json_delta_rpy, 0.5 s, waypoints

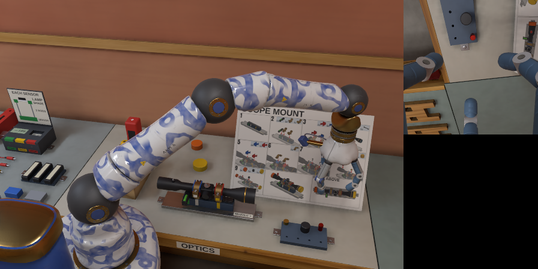R 341 -534 207, 0 1 -100, 79 -62 -1, 72, tips 0 -44 147, 38 22 147, -38 22 147. Base. Camera -491 -384 915, 80 19 -57, 22 -98 -3

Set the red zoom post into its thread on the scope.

{"arm": {"position": {"x": 1.5, "y": -0.3, "z": -145.1}, "rotation": {"roll": -0.5, "pitch": -0.7, "yaw": 7.2}, "thumb": {"thumb_x": 0.0, "thumb_y": 0.0, "thumb_z": 0.1}, "index": {"index_x": 0.0, "index_y": -0.1, "index_z": 0.1}, "middle": {"middle_x": 0.1, "middle_y": 0.0, "middle_z": 0.1}}, "base": {"forward": 0.2, "left": -0.1, "turn_left": 0.0}}
